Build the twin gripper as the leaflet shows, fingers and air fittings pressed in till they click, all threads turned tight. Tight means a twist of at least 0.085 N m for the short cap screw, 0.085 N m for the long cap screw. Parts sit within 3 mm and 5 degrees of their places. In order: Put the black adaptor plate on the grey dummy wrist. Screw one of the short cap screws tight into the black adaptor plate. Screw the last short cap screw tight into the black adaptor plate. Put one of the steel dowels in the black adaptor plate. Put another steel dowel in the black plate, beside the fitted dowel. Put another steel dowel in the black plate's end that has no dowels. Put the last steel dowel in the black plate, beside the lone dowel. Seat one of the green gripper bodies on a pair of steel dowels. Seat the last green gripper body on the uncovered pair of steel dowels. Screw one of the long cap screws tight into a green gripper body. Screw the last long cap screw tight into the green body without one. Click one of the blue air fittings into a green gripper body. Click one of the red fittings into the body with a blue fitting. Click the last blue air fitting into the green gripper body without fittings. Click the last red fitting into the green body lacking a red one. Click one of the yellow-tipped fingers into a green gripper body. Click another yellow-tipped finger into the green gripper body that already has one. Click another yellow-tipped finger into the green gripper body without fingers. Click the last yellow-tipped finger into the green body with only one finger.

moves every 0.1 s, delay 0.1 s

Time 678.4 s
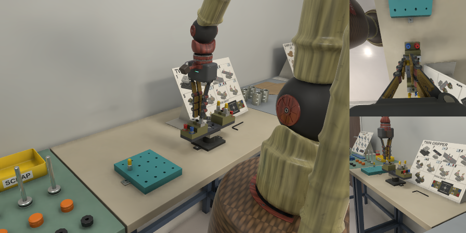C522 R526584471500600501431500572010e552442401

R501499499500499500510
R501498499500499500509
hold
hold
hold
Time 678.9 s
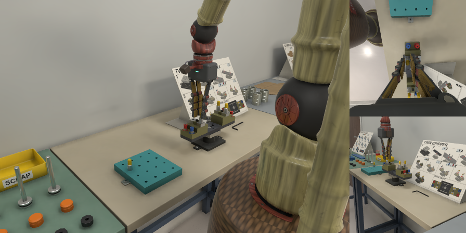C522 R526584472500600501430500572019e552442401

hold
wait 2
R500490498
R500480498
R496469496
R491465491
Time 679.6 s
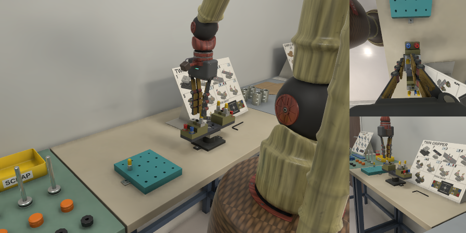C522 R526579471500600501430500572019e553439397

R481474484
R472490478
R464508474499500500500
R460519472
R459525470
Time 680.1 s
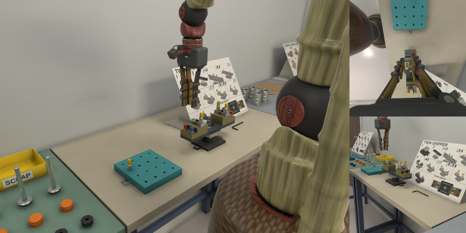C522 R510575460501600501430500572019e550438391

R460525469
R460525468
R460524469
R460525470
R459525470499501502500
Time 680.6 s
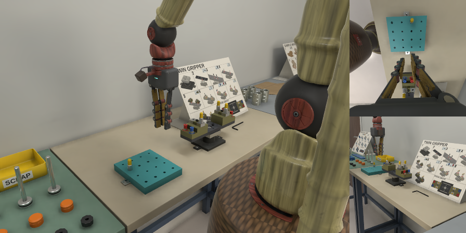C522 R491587446502600501430501572019e537443393

R459525470
R461524470
R467524474
R474523479
R485522488
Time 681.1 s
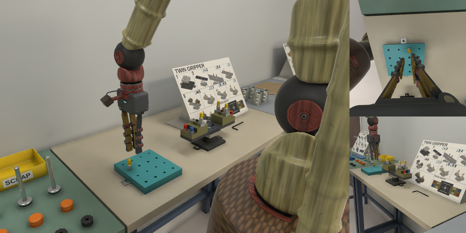C522 R470600432501600500431501572019e522450394

R494519495
R500512500
R501504501
hold
hold
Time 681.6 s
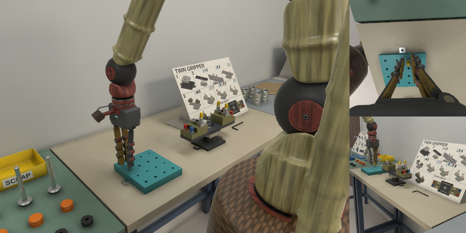C522 R467608430500600500431500572019e518453396

hold
hold
hold
R502499501
R502499502
hold
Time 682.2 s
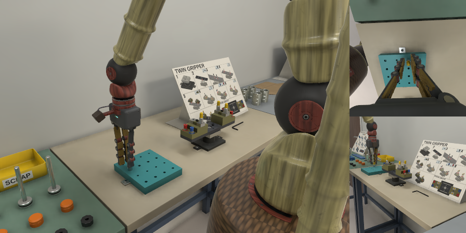C522 R468608430500600500431500572019e518453396

hold
hold
R502498500500500500481
R502497500
R501497500
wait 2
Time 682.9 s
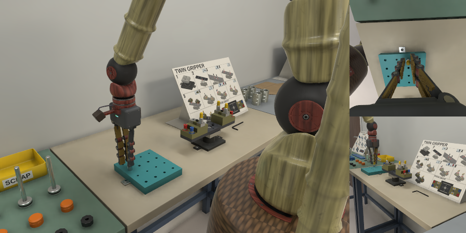C522 R468607430500600500431500572012e519453396

hold
hold
hold
R502490501
R504481502
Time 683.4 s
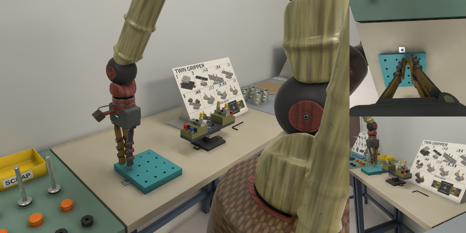C522 R468606430500600500431500572010e519452395

R512472510
R522470519
R532473528500500500500
R537478535
R540480538
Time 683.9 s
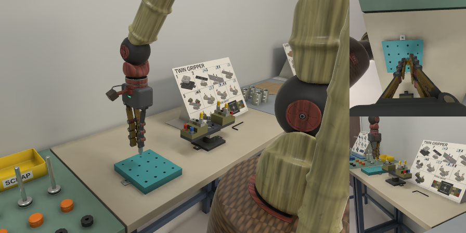C522 R479593441499600500431499572010e532445395

R541480538
R541480537
R540480537
R540480537
R540480537
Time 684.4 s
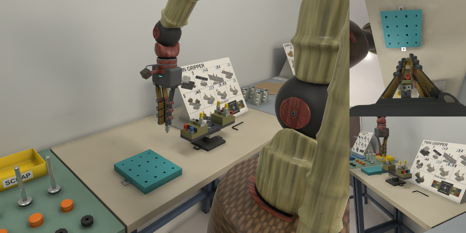C522 R500583461499600500431499572010e543442398

R540480537
R538481535
R532487529501499498500
R524494521
R514505512
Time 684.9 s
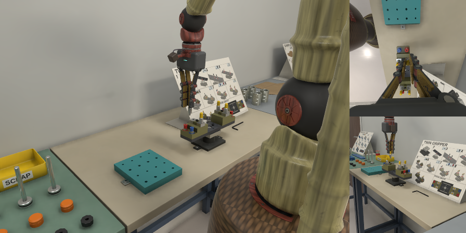C522 R519576478500600500430500572010e550441402

R506513504
R501511500
R500503499
hold
hold
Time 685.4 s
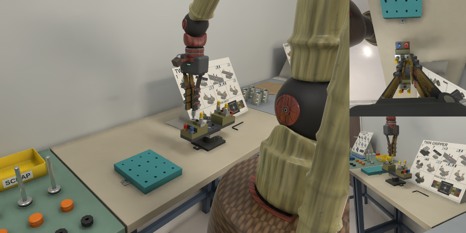C522 R519580479500600500430500572010e549443405

hold
R500499499
R499499498
R499499497
hold
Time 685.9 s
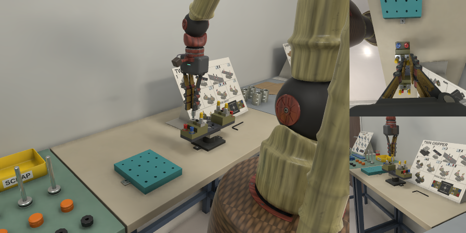C522 R519580478500600500430500572010e549443405

hold
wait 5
R501500499
R501502499
R501503498
R500503498
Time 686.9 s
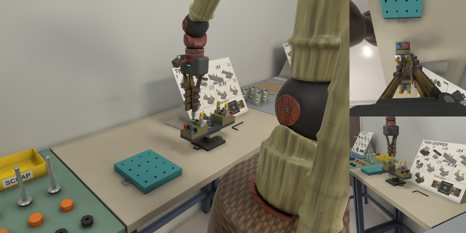C522 R519581478500600500430500572010e549443405

R500504498
R500504499
R501504499
R501502499
hold
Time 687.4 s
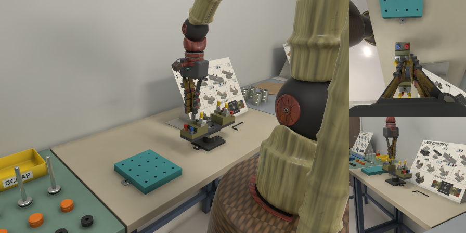C522 R519584478500600500430500572010e548444406

R500500498500501500500
hold
hold
R501502498
R501505498
R501507498
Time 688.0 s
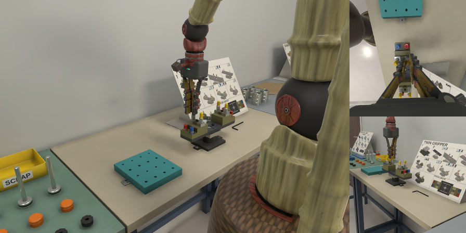C522 R519584478500600501431500572010e548444407

R501509498
R501509498
hold
hold
R501506498
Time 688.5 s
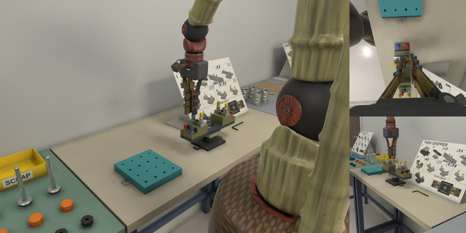C522 R519584479500600501431499572010e548444407

R501503498
R501501498
R501500498
R501499498
R501498498499500501510
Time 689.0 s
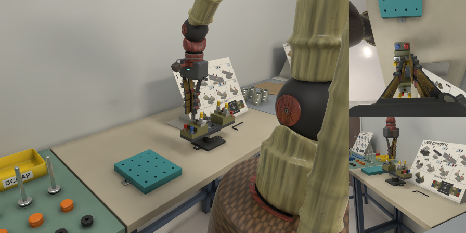C522 R519584479500600501431500572010e548444407

R501498498499500500509
R501498498500500500500
hold
R501497498
hold
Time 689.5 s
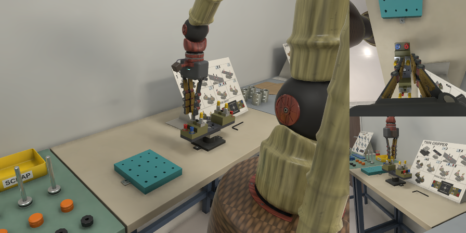C522 R519584478500600500431500572020e548444407

hold
hold
R500492499
R500484498
R501471496
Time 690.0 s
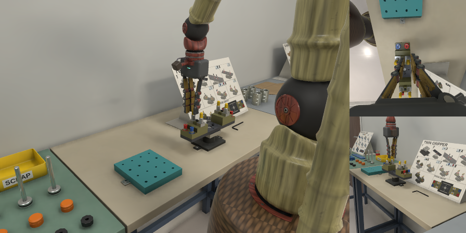C522 R519581479500600500431500572019e549443405

R503461493
R507456485
R510459477500500500540
R511463474500500500540
R511468475499500500540
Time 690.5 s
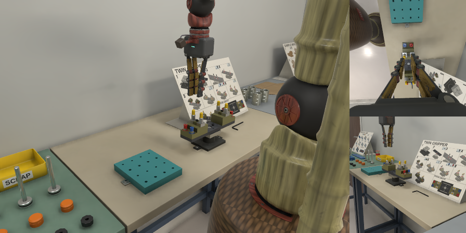C522 R523561470499600501431499572019e556435388

R509476481499500499540
R505484488499500499540
R502492494499500500540
R501496497499500500540
R502498499499500500540
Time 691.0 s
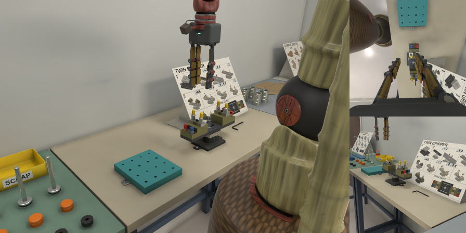C522 R525554464500600500431500572059e559433380

R501499499500500500540
R501499499500500500540
R501498499500500500540
R501498499500500500540
R501499499500500500540
